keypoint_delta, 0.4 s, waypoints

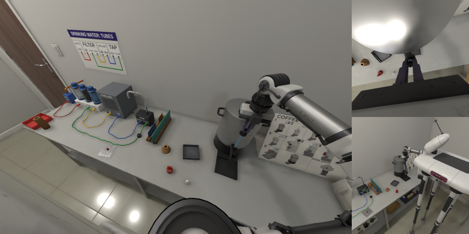R 322 406 361, 1 100 1, 93 0 -36, 13. Base. Camera 715, 0 68 74, 100 0 0

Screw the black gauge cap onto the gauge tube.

R501494499484500508512501497 B499500500
